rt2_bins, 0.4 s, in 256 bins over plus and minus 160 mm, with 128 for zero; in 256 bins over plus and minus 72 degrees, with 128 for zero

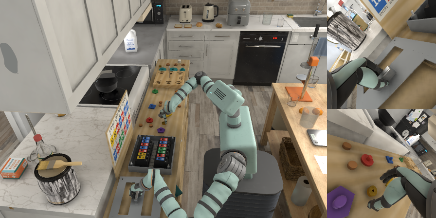R 489 -387 884, 0 0 -100, 52 -86 0, 61, tips 12 3 104, 18 76 105, 4 76 105. L 530 258 880, 0 0 -100, -100 -1 0, 9, tips 12 -31 105, 18 -53 107, 2 -53 108. Base. Camera 231 1020 2012, 15 -80 -58, -99 -15 -4

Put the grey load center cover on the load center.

0 128 128 128 128 128 128 65 128 128 128 128 128 128 128 128 128 128 128 176 128 128 128 255 128 128 128 128 128 128 128 128 128 128 128 128
